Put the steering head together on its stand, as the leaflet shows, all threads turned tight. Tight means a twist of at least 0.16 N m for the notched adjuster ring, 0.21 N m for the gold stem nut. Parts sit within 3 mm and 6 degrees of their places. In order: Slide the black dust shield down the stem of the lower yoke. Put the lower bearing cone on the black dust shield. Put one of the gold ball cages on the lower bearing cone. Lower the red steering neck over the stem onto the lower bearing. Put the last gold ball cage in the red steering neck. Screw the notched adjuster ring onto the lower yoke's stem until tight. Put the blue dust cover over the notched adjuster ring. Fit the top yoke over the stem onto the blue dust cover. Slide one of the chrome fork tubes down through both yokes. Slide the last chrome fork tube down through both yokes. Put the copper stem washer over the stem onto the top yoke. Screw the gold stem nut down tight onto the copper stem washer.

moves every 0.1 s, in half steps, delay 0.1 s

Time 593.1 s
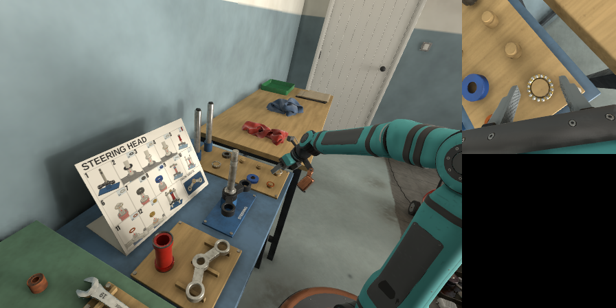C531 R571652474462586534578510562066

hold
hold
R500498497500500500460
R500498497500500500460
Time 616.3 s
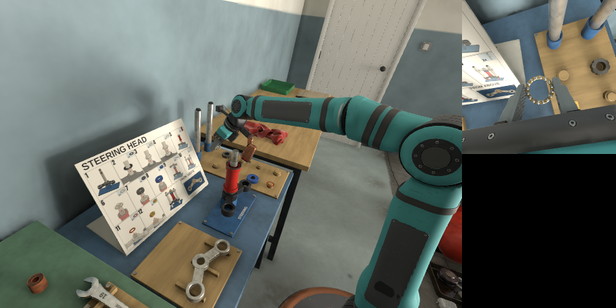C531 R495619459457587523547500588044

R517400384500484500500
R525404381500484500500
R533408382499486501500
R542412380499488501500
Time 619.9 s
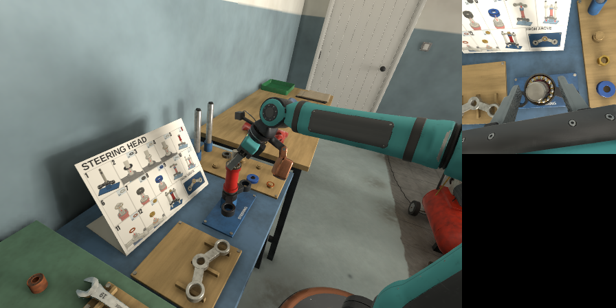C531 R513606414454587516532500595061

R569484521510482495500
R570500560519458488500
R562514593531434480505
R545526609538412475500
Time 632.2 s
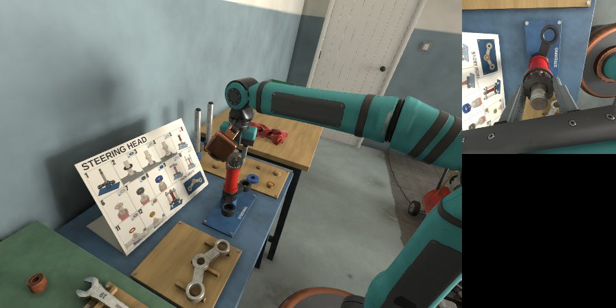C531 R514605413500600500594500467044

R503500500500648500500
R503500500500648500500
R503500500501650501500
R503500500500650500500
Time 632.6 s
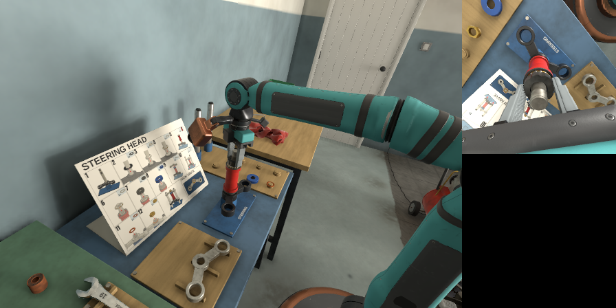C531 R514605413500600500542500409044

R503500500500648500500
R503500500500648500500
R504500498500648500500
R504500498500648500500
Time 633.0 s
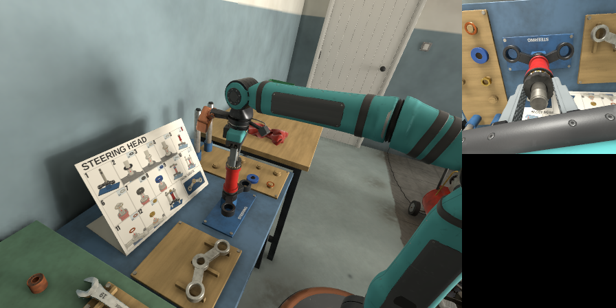C531 R514605413500600500464500407044

R504500498500648500500
R504500498500648500500
R504500498500650500500
R504500498500650500500
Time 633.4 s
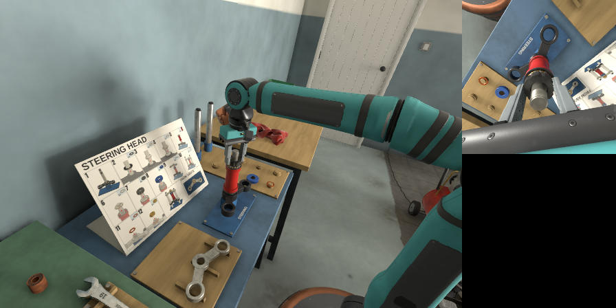C531 R514605413500600500404500471044

R504500498500648500500
R504500498500648500500
R504500498500648500500
R503500500500648500500
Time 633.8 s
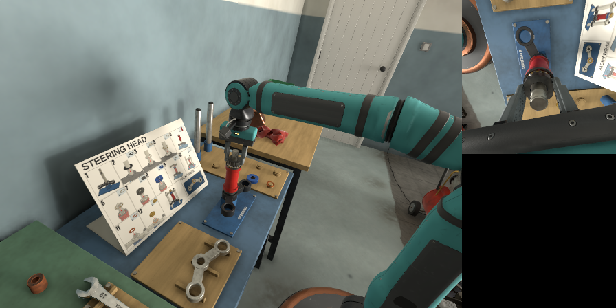C531 R514606413500600500413500549044

R503500500500648500500
R503500500500648500500
R503500500500648500500
R503500500500648500500
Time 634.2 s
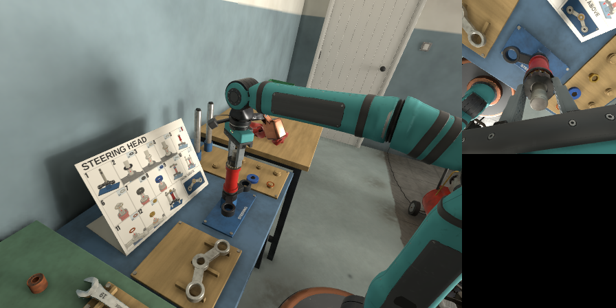C531 R514606413500600500474500597044

R503500500500648500500
R503500500500620500500
R503500500500578500500
hold
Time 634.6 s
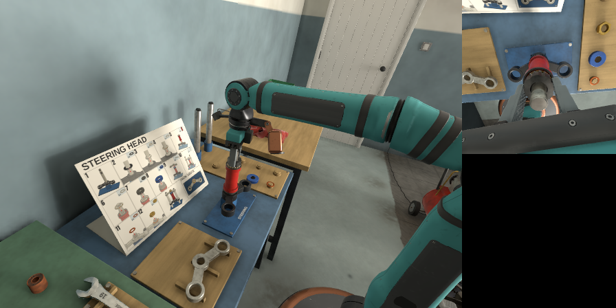C531 R514606413500600500541500591044

hold
hold
hold
R503500500500502500513
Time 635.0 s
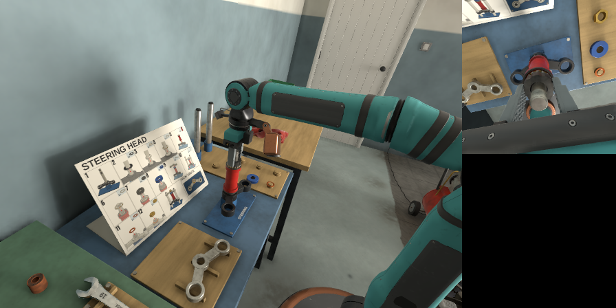C531 R514606413500600500546500589044

hold
hold
R501500499
hold
R501498499501472501500
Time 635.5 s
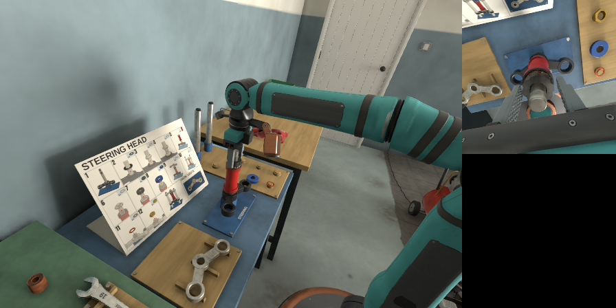C531 R514606414500600500547500588057

R501498499500428500500
R501498499500388500500
R501498499500364500500
R501498499500356500500
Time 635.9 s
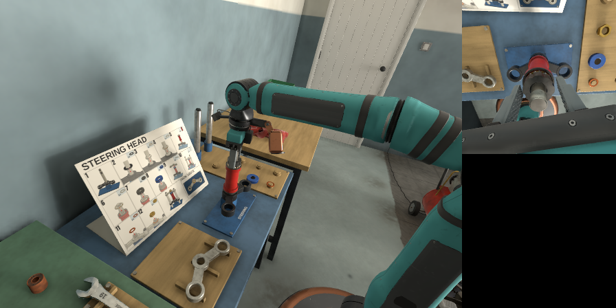C531 R514606413500600500520500598057

R503496500501354501500
R503498500501352501500
R501498499501352501500
R501498499501352499500
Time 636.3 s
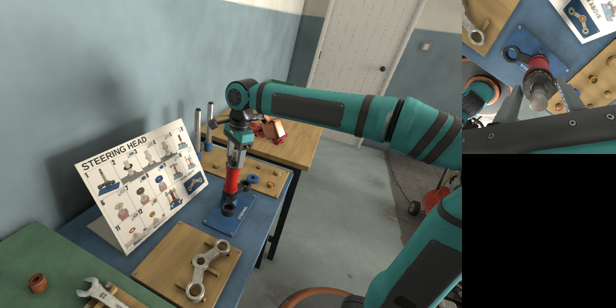C531 R514606414500600500436500577057

R501498499501352499500
R501498499501354499500
R501498499501354501500
R501496499501354501500
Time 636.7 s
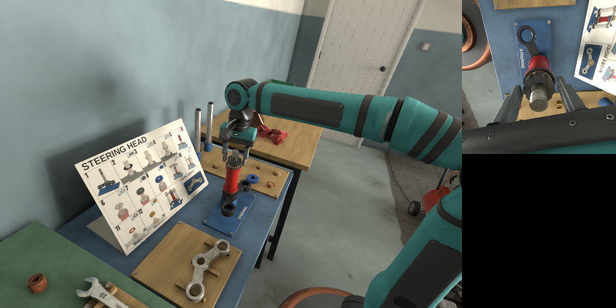C531 R514606413501600500400501507057

R504496498500352500500
R504498498500352500500
R503498500500352500500
R501498499499352501500
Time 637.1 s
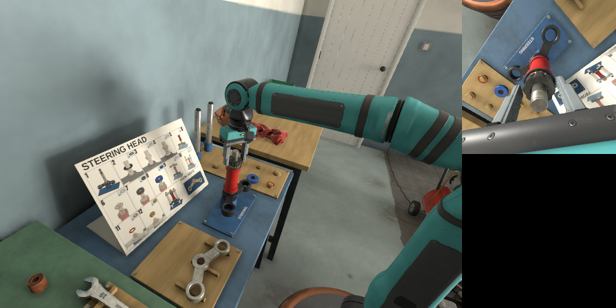C531 R514606413500600500419501441057

R501498499499352501500
R501498499500352500500
R503498500500354500500
R503498500500354500500
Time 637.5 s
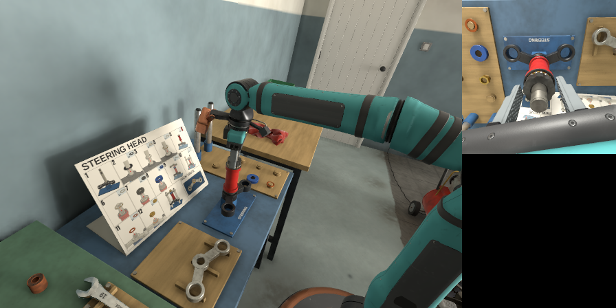C531 R514606413500600500487500401057

R503498500500354500500
R501498499500352500500
R501498499500352500500
R501498499500352500500
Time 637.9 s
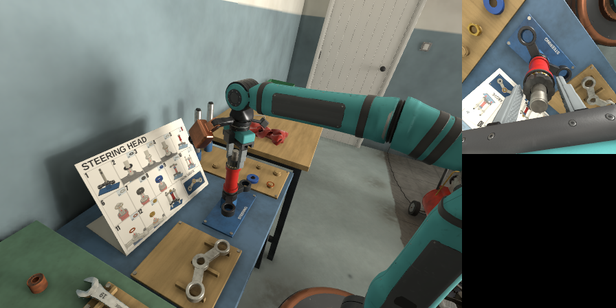C531 R514606413500600501562501422057

R501498499499352499500
R501498499499352499500
R501498499500370500500
R501498499500412500500
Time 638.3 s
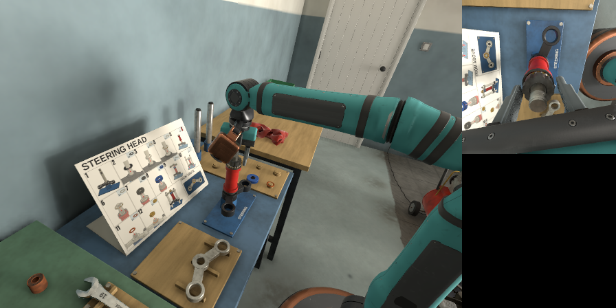C531 R514606413500600500600500491057

R503496500500454500460
R501496499501482499460
R503498500501494499460
R503498500501498499490
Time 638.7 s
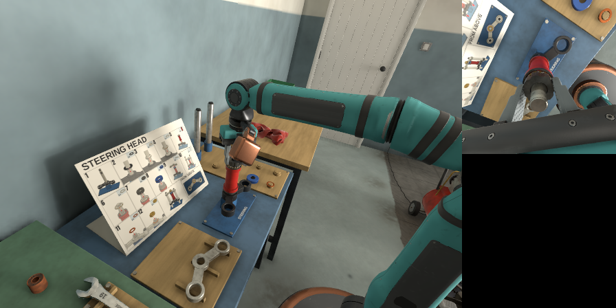C531 R514606413499600500595501530044

R503498500500518500490
R503498500500558500490
R503498500500600500500
R503498500500630500500
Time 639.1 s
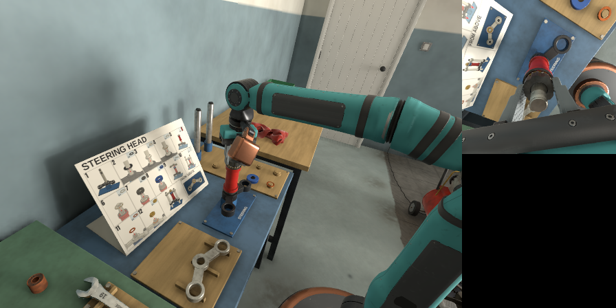C531 R514606413499600500598501522044

R503498500500644500500
R503498500500648500500
R503498500500648500500
R503498500500648500500
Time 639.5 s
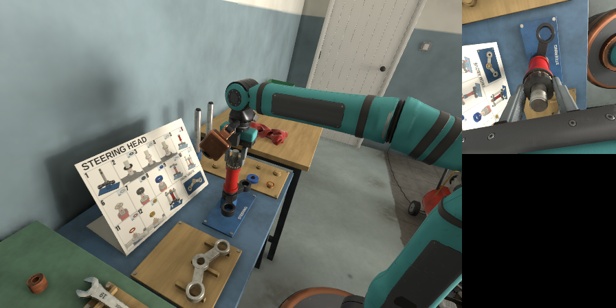C531 R514606413500600501582501443044

R503498500499650501500
R503498500499650501500
R503498500499650501500
R503498500499650501500
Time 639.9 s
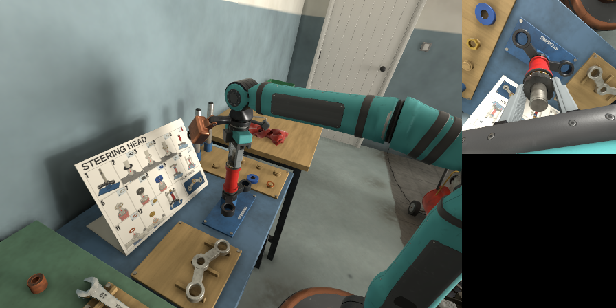C531 R514606413500600501516501401044

R504498498499650501500
R504498498499650501500
R504498498500648503500
R504498498500648503500
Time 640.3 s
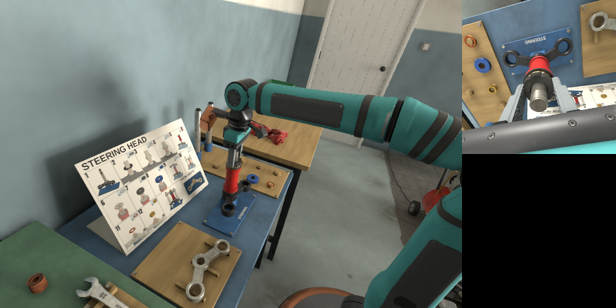C531 R514606413500600500440501420044

R504498498500648503500
R504498498499650501500
R504498498499650501500
R504498498501650501500
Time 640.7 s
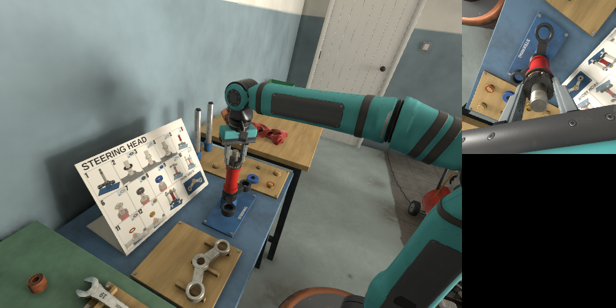C531 R514606413500600500401500488044

R503498500501650501500
R503498500501650501500
R503498500501650501500
R503498500501648501500
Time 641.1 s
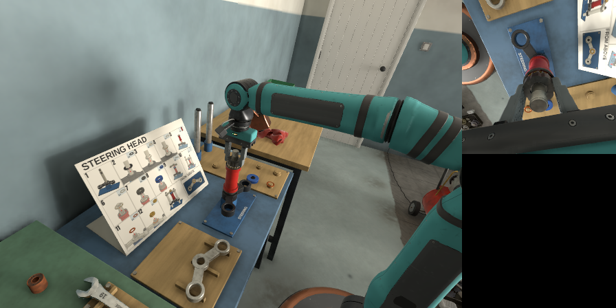C531 R514606413500600500423500563044

R503498500501648501500
R503498500501648501500
R503498500501648501500
R503498500501640501500
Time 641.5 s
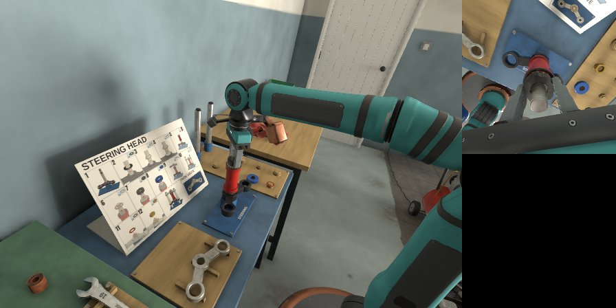C531 R514606413500600500492500600044

R503498500501604501500
hold
hold
hold
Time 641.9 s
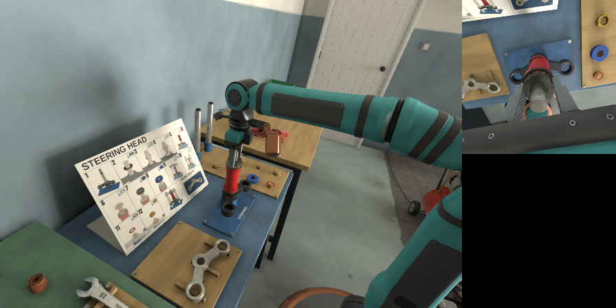C531 R514606413500600500543500590044

hold
hold
R503498500501502501513
hold
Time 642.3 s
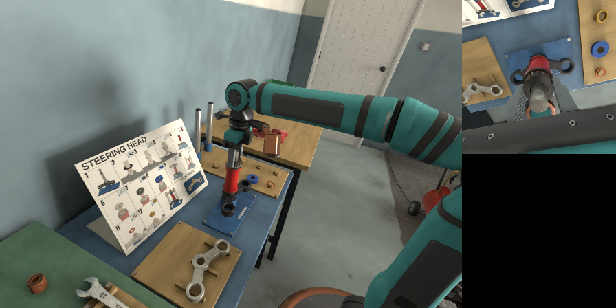C531 R514606413500600500546500589044

hold
R501498499500500500500
R501498499500492500500
R501498499500454500500
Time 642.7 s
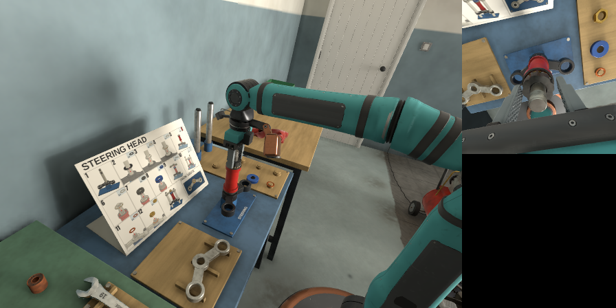C531 R514606413500600500546500589057

R501498499500412500500
R501498499501376499500
R501498499501360499500
R501496499501354499500
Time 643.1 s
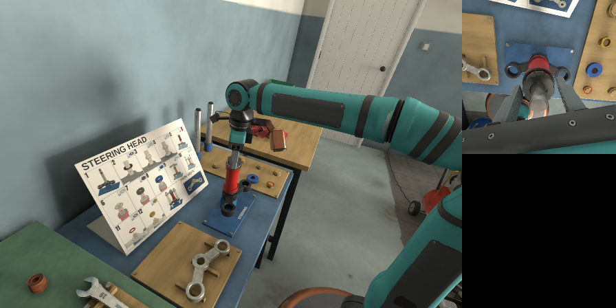C531 R514606413500600500503500600057

R501496499500354500500
R501496499500354500500
R503498500500354500500
R503498500501352501500
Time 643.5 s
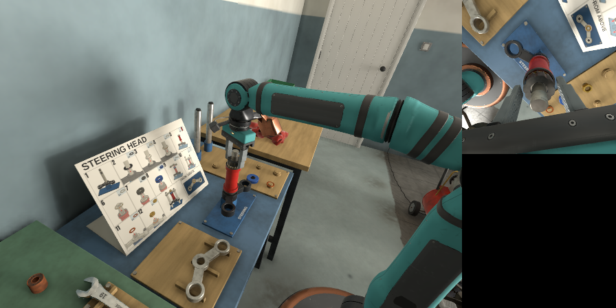C531 R514606413500600500423500564057

R503498500501352501500
R501498499501352501500
R501498499500352500500
R501498499500352500500
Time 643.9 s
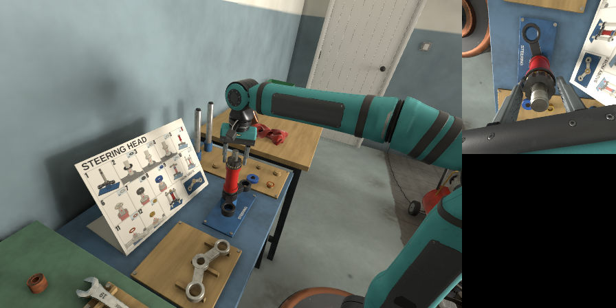C531 R514606413500600500401500489057

R501498499500352500500
R501496499501354501500
R501496499501354501500
R503496500500354500500
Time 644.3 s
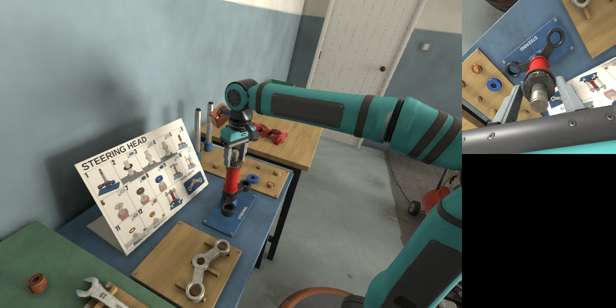C531 R514606413500600500431500427057

R503498500500352500500
R503498500500352500500
R501498499500352500500
R501498499500352500500
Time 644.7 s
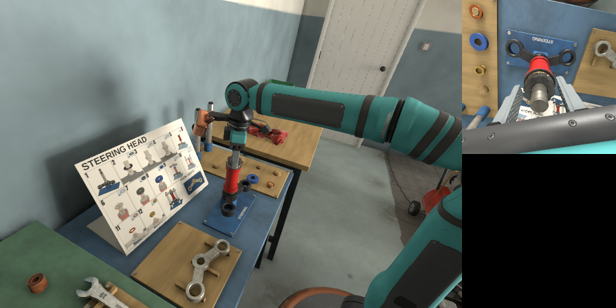C531 R514606413500600501505501400057

R501498499500352500500
R503498500499354499500
R503496500499354499500
R501496499499354499500
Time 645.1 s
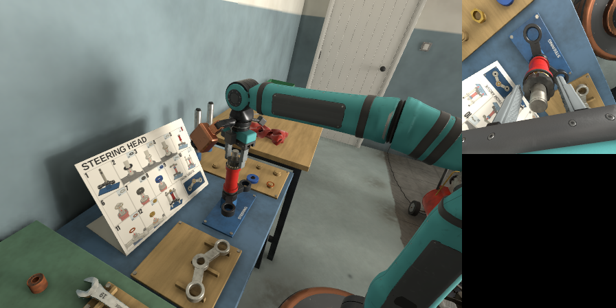C531 R514606413500600501575501434057

R501498499500352500500
R501498499500354500500
R501498499500384500500
R501498499500428500460
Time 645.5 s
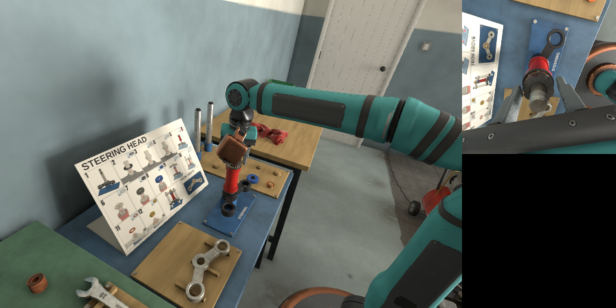C531 R514606413499600500600501508057

R501498499500468500460
R501498499500490500460
R503498500500498500490
R503498500500500500490
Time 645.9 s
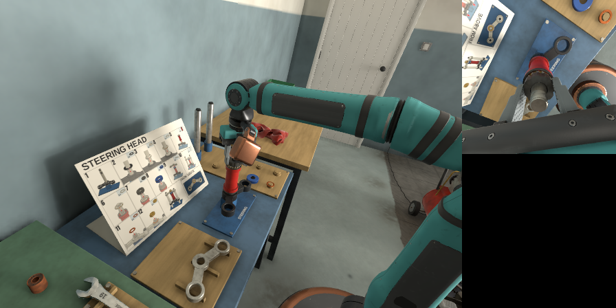C531 R514606413499600500595501530044

R503498500500532500490
R503498500500576500500
R503498500500616500500
R503498500500636500500
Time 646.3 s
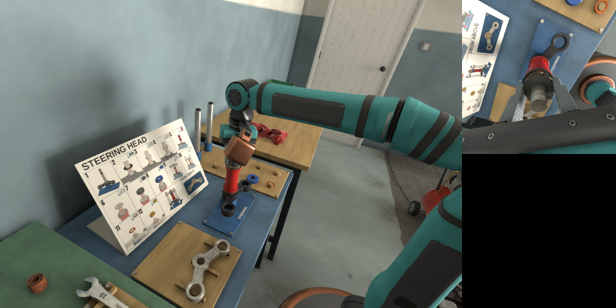C531 R514606413499600500600501500044

R503498500500644500500
R503498500500648500500
R503498500500650500500
R503498500499650501500
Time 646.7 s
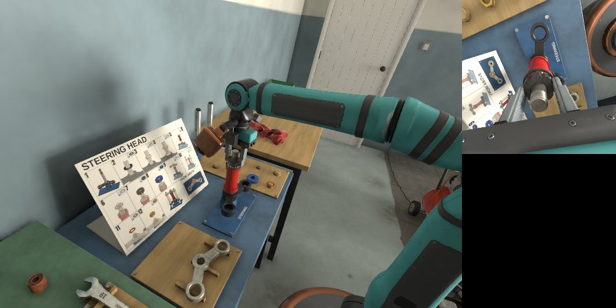C531 R514606413500600501578500437044

R503498500499648501500
R503498500499648501500
R503498500499648501500
R503498500499650501500
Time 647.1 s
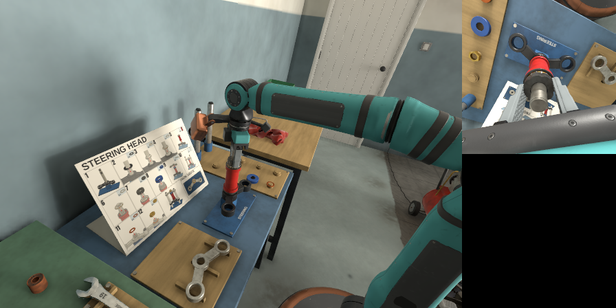C531 R514606413500600500508500400044

R503498500499650501500
R503498500500650503500
R503498500500648503500
R503498500500648503500
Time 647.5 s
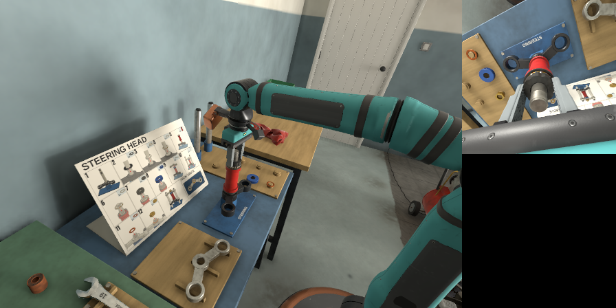C531 R514606413500600500426500432044

R503498500501648501500
R503498500501648501500
R503498500501648501500
R503498500501648501500
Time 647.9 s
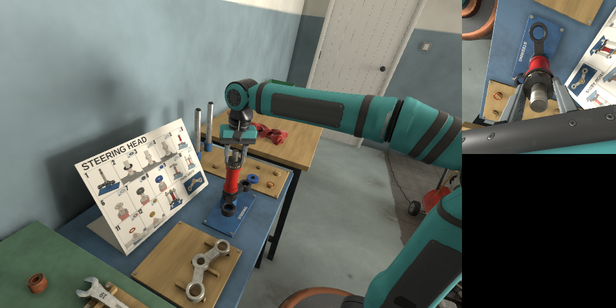C531 R514606413500600500400500506044

R503498500501648501500
R503498500501648501500
R503498500501648501500
R503498500501648501500
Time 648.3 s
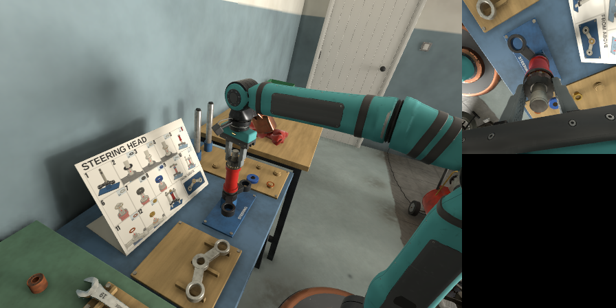C531 R514606413500600500428500570044

R503498500501648501500
R503498500501648501500
R503498500501648501500
R503498500500628500500
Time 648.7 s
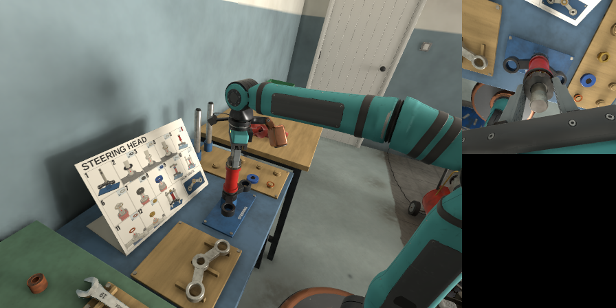C531 R514606413500600500501500600044

R503498500500584500500
hold
R503498500500516500500
hold
